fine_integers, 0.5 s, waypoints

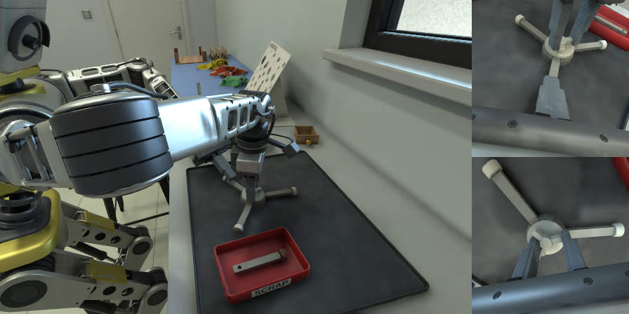R 431 -333 40, 0 0 -100, -70 -72 0, 31. L 424 -240 33, 18 -83 -52, -98 -21 0, 0. Base. Camera 179 -692 414, 43 73 -53, 85 -53 -4
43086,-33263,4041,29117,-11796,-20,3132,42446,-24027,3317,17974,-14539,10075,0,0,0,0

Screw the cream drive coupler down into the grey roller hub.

43061,-32852,3926,20306,-23999,-14,49,42357,-23948,2273,18183,-14658,9851,0,-1,0,0
